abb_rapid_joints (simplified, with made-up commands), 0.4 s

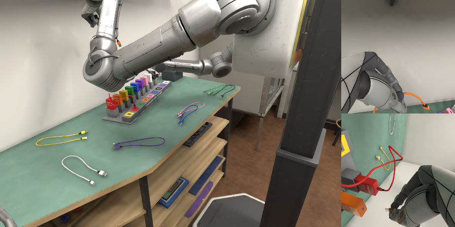R joints 37 10 -48 91 19 -41 -56, 708 118 994, 86 12 -50, -17 99 -5, 0, tips 17 41 134, 20 57 136, 7 47 79, -11 43 70. L joints 53 32 -19 109 44 -91 72, 723 116 1260, 9 -57 -82, -99 -17 1, 0, tips 19 -46 123, 20 -57 124, 7 -48 68, -11 -47 60. Torso joints 848. Base. Camera -137 770 1373, 54 -69 -48, -80 -60 -4
T_ROB_R: MoveAbsJ [37.1,10.0,-48.2,90.6,19.4,-40.9,-56.1], v10, fine, tool0;
T_ROB_R: g_MoveTo 0.0;
T_ROB_R: Set_thumb [16.9,40.8,134.2];
T_ROB_R: Set_index [20.2,56.6,135.9];
T_ROB_R: Set_middle [6.7,46.8,78.8];
T_ROB_R: Set_ring [-10.7,43.4,70.0];
T_ROB_L: MoveAbsJ [52.9,31.5,-19.1,109.2,43.5,-90.8,72.2], v10, fine, tool0;
T_ROB_L: g_MoveTo 0.0;
T_ROB_L: Set_thumb [18.8,-45.9,122.9];
T_ROB_L: Set_index [19.6,-57.3,124.2];
T_ROB_L: Set_middle [7.2,-48.2,68.0];
T_ROB_L: Set_ring [-10.7,-47.1,60.0];
Set_torso [848.3];
Set_base [0.0,0.0,0.0];

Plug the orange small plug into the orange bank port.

T_ROB_R: MoveAbsJ [46.2,13.8,-50.4,85.9,40.1,-47.0,-54.9], v100, fine, tool0;
T_ROB_R: Set_thumb [21.9,77.7,114.2];
T_ROB_R: Set_index [26.2,17.9,112.9];
T_ROB_R: Set_middle [6.7,46.8,73.2];
T_ROB_R: Set_ring [-10.7,43.4,65.9];
T_ROB_L: MoveAbsJ [51.9,30.5,-20.3,107.3,41.8,-88.4,71.3], v60, fine, tool0;
T_ROB_L: Set_thumb [23.8,-77.1,103.0];
T_ROB_L: Set_index [26.8,-28.6,101.3];
T_ROB_L: Set_middle [7.2,-47.5,68.4];
T_ROB_L: Set_ring [-10.7,-46.5,60.3];
Set_base [0.0,0.1,0.0];
